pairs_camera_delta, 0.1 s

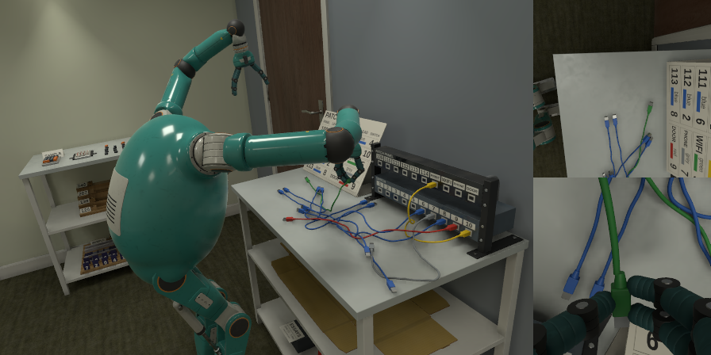R 296 3 1325, 11 90 42, -80 -17 58, 7, tips 0 -13 144, 12 11 146, -12 11 146. L -69 -386 1568, 23 85 47, 92 -35 19, 126, tips 0 75 145, 12 -74 147, -12 -74 147. Base. Camera 1413, -11 -93 -35

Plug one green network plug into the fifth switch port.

R: position x=+26 y=+14 z=-46 rotation rx=+1.3 ry=+7.9 rz=+2.9 grip=-7 thumb thumb_x=+0 thumb_y=+32 thumb_z=-19 index index_x=+0 index_y=-24 index_z=-12 middle middle_x=+0 middle_y=-25 middle_z=-14 | L: position x=+0 y=+0 z=+0
